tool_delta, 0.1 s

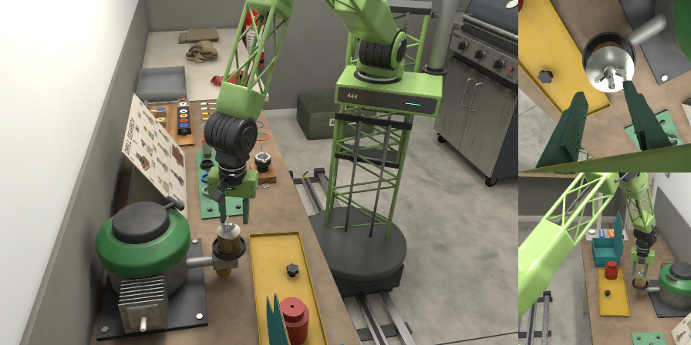R -62 670 825, 0 100 0, -99 0 13, 45. Base. Camera 842, 0 54 84, 100 0 0

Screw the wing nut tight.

R498486499500500500500 B500500500
